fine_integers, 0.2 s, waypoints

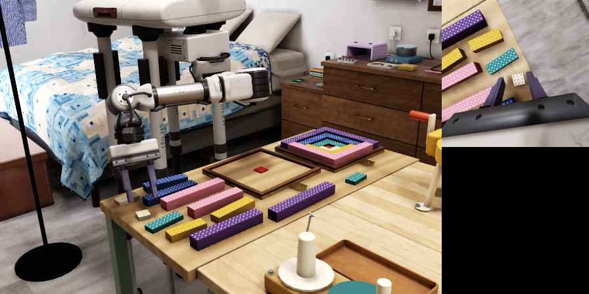R 532 -549 921, 40 -17 -90, -39 -92 0, 46. Camera 1337 -1129 1391, -64 68 -35, 74 68 -4
53159,-54924,92111,29172,-5895,6689,4588

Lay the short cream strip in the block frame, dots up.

53024,-54996,91013,29192,-5834,6694,4588
